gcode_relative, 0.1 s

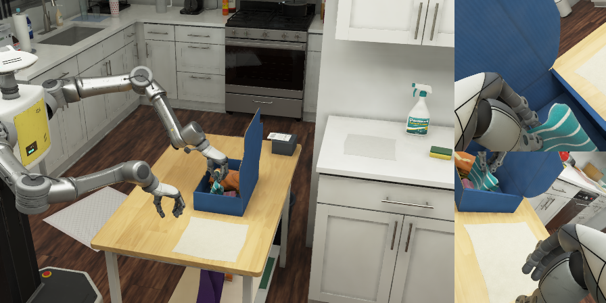R 726 -154 172, 0 0 -100, 82 57 0, 29, tips 15 28 134, 25 74 135, 6 73 135, -11 74 131. L 829 217 120, 5 -1 -100, -100 8 -5, 1, tips 17 -39 135, 25 -57 136, 7 -56 136, -11 -52 132. Base. Camera 1273 -1701 1245, -18 87 -45, 98 21 0

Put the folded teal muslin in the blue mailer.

T1 G91 G1 X0.0 Y0.0 Z0.0 A0.0 B0.0 C0.0 S28.9
T2 G91 G1 X6.1 Y0.2 Z-5.6 A0.0 B-0.7 C-0.1 S0.0
